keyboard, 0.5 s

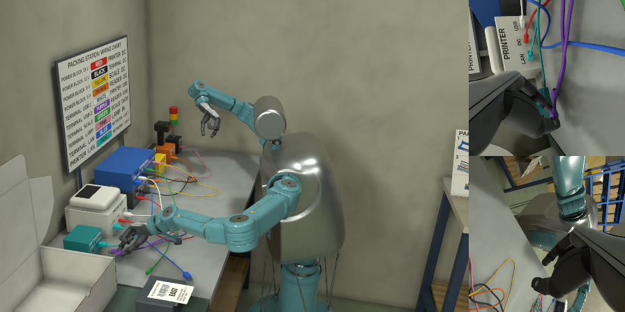R -87 760 2004, -21 82 -53, 93 0 -37, 15, tips 15 26 124, 15 68 125, 6 44 74. L -338 941 1347, -62 64 -45, 58 -1 -81, 4, tips 15 -33 124, 16 -60 126, 7 -44 67. Base. Camera 974, 2 40 92, 100 -4 0

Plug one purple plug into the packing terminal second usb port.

L> r4 w1 x4 thumb 0 2 0 index 0 -1 1 middle 0 0 -2
